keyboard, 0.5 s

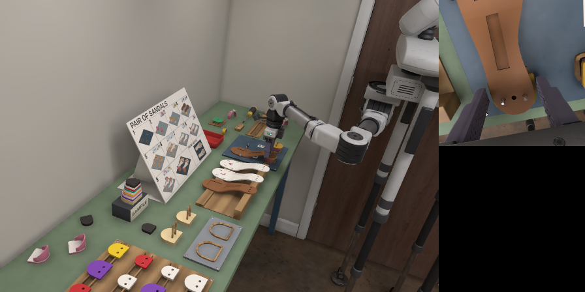R 289 710 1323, 1 100 -1, 38 0 92, 57. Base. Camera 761, 5 47 88, 99 -11 0

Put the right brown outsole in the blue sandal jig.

> a28 r28 s68
